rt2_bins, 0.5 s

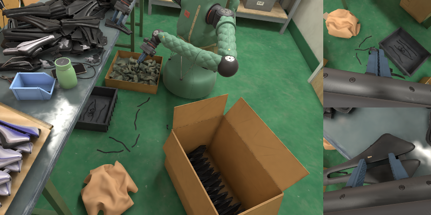R 720 -151 766, 63 7 -78, 11 -99 0, 48. L 724 138 619, 74 4 -67, -4 -99 -10, 2. Camera 1424 1137 1506, -47 -49 -73, -78 61 9

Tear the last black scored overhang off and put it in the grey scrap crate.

0 128 128 128 128 128 128 140 128 128 128 128 128 128 255
